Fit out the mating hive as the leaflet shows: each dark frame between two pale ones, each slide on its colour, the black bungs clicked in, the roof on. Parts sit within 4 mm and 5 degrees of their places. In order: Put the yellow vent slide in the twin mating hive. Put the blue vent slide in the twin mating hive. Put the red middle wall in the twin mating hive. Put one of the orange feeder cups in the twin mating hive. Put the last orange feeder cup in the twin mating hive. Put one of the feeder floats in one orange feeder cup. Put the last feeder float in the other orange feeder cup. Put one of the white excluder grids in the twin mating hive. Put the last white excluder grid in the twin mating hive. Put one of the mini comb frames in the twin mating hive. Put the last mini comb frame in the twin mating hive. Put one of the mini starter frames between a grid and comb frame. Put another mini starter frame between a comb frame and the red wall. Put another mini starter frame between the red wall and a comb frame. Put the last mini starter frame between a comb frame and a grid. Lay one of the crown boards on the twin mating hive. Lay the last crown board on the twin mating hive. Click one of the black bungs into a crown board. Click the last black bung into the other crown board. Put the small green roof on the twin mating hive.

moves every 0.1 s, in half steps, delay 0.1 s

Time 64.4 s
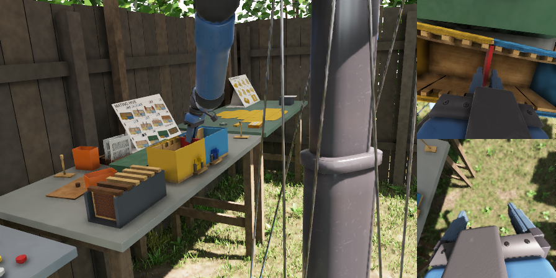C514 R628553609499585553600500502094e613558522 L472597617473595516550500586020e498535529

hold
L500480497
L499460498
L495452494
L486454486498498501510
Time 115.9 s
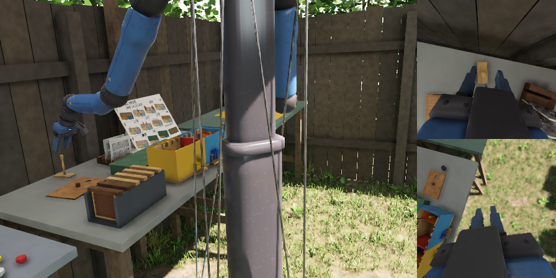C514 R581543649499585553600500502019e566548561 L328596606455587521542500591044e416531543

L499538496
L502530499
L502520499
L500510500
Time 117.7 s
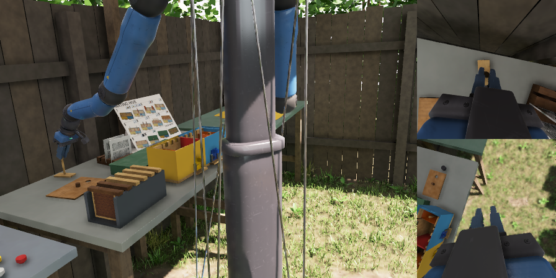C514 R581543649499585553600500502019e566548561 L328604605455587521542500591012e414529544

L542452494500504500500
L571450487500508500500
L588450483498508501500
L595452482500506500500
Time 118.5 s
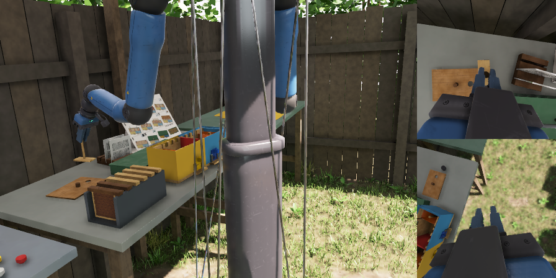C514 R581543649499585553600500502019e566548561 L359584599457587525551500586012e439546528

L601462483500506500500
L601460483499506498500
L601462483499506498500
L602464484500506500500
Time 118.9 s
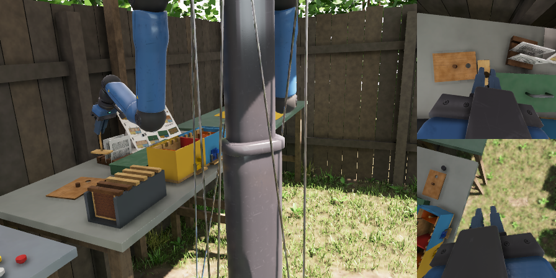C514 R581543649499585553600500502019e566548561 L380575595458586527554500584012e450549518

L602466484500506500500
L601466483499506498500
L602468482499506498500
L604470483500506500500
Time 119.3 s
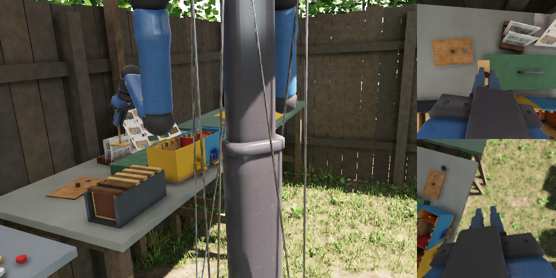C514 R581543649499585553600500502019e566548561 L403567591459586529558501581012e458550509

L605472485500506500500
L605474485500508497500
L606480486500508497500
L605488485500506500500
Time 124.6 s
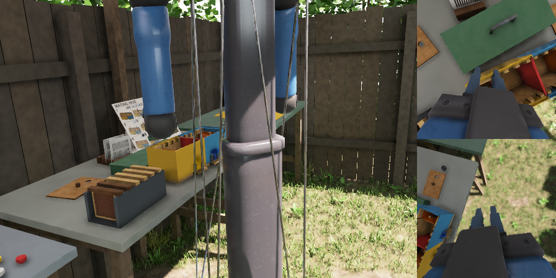C514 R581543649499585553600500502019e566548561 L434582598481589542592501539028e461550496

L431492561497536500500
L431494561496534501500
L431496561496534501500
L431496561497536500500
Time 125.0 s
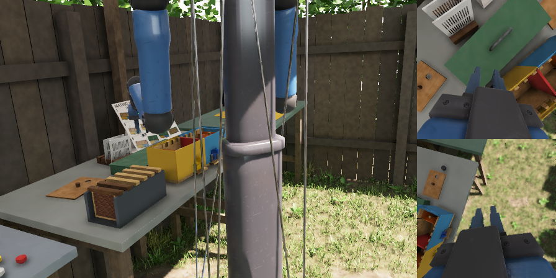C514 R581543649499585553600500502019e566548561 L419581612493590543599501513028e456550514

L431496558497536500500
L431498558496536501500
L433500557496534501500
L433500557497534503500
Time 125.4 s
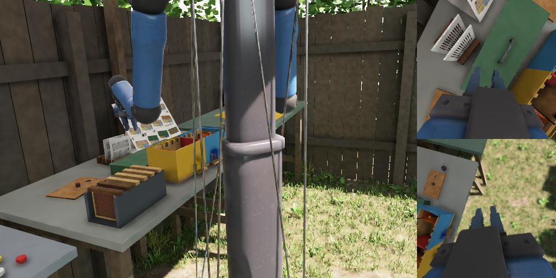C514 R581543649499585553600500502019e566548561 L404581626506591541599500486028e443545533

L436502554497536503500
L440506550497536500500
L448510544497534500500
L456512537497532503500
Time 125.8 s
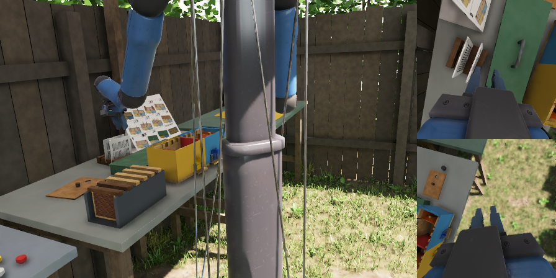C514 R581543649499585553600500502019e566548561 L390582638516592536591500459028e429534550

L471516522497526503500
L486516509498520501500
hold
L500502500
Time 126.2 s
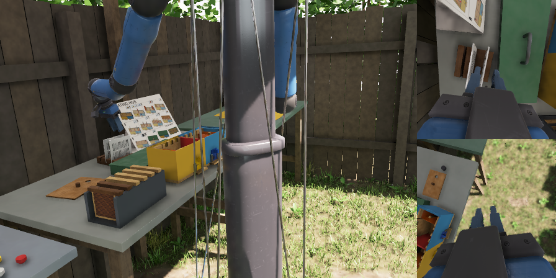C514 R581544649499585553600500502019e566548561 L385585642521593531582500443028e420522560

hold
hold
hold
L500500500500502500500
hold
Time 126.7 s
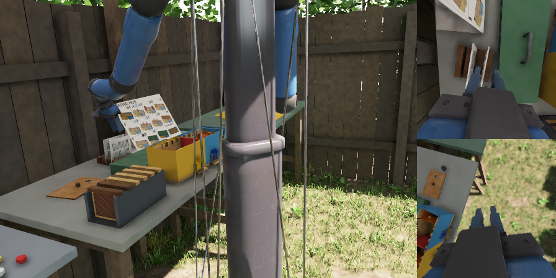C514 R581543649499585553600500502019e566548561 L385586642521593531583500444028e420522560

hold
hold
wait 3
L505516503500492500500
L508534506501486502500
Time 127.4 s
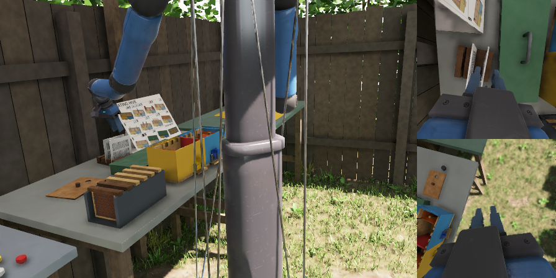C514 R581543649499585553600500502019e566548561 L385585642521593531582500443028e419521560

L510542505500488500500
L507538505500490500500
L503532503
L500524500
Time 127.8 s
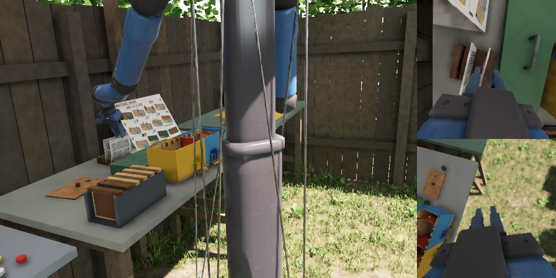C514 R581543649499585553600500502019e566548561 L387594644518593532587500451028e421522561

L499510498
hold
L499500498500500500472
hold
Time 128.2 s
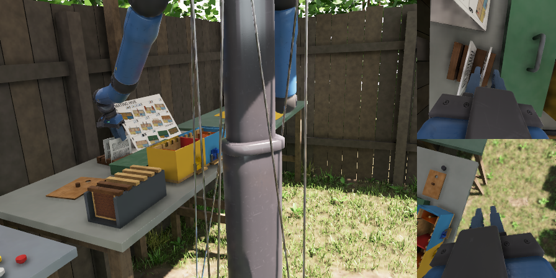C514 R581543649499585553600500502019e566548561 L387597644518593533587500451028e421521561

L500498500
hold
hold
L502500499
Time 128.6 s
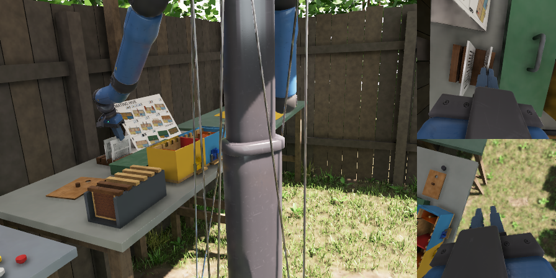C514 R581543649499585553600500502019e566548561 L387597644518593533587500451003e420521561

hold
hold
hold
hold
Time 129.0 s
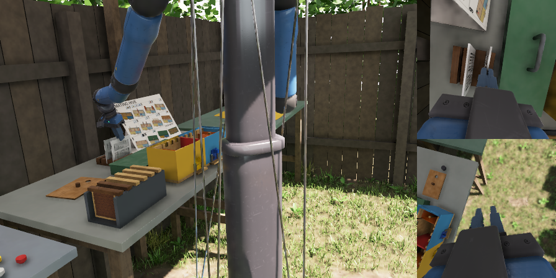C514 R581543649499585553600500502019e566548561 L387597644518593533587501451003e421521561

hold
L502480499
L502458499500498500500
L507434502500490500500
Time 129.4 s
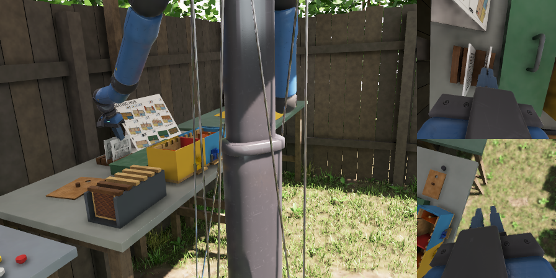C514 R581544649499585553600500502019e566548561 L387595644518593533587500451003e421522561

R502498499 L518420503500482500500
L537418503500474500500
L559428505499468498500
L575440505497464500500
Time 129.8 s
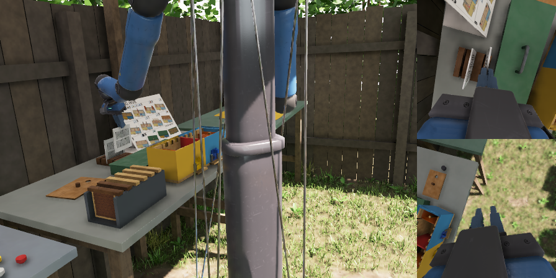C514 R581543649499585553600500502019e566548561 L391579644513593535593501463003e427528557

L585450507498464501500
L592460506500464500500
L595468507499464498500
L596472505499464498500
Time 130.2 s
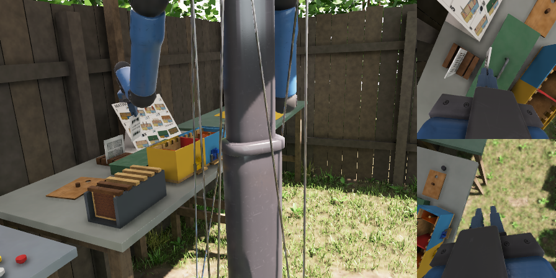C514 R581543649499585553600500502019e566548561 L409568645503593536599501490002e438535553

L597474507499464498500
L599478505499464498500
L599480505497464500500
L600482504497464500500
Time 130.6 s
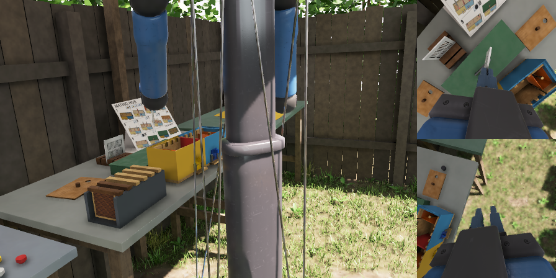C514 R581543649499585553600500502019e566548561 L430562646493594535598501518002e449537553

L602484506499464498500
L599486505499464498500
L598488504499464498500
L596490505500464497500
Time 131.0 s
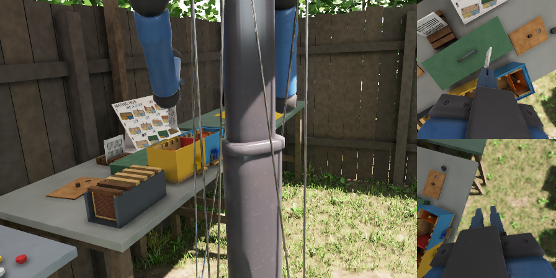C514 R581543649499585553600500502019e566548561 L453559647484594530590501544002e460536556

L595494504500464497500
L591498502499464498500
L586502503499464498500
L576508504499464498500
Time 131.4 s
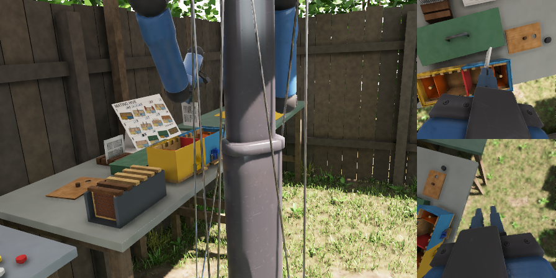C514 R581543649499585553600500502019e566548561 L473558647477594524574501567002e471532560

L564514501500464497500
L541520499500472497500
L520522499500480497500
L507514499499488498500
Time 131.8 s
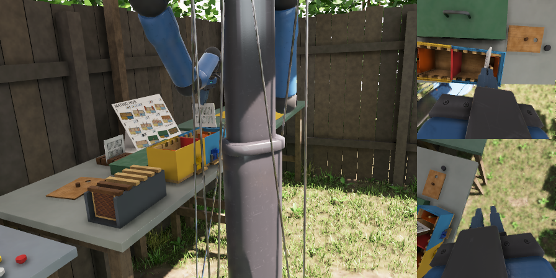C514 R582543649499585553600500502019e566548561 L487561647473595517555500583002e478527564

L500504500500496500500
hold
hold
hold
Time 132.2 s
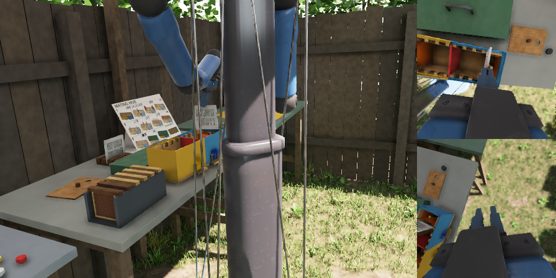C514 R581543649499585553600500502019e566548561 L488563647473595516551500586002e479527565

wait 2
L497494497
L496494493500502497500
L498504494
L497516497
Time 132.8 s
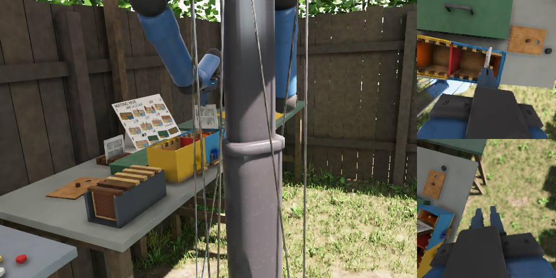C514 R581543649499585553600500502019e566548561 L488562647474595516551500586002e479527564

L500518500
L498516501
L497512503
L494510502501500502500
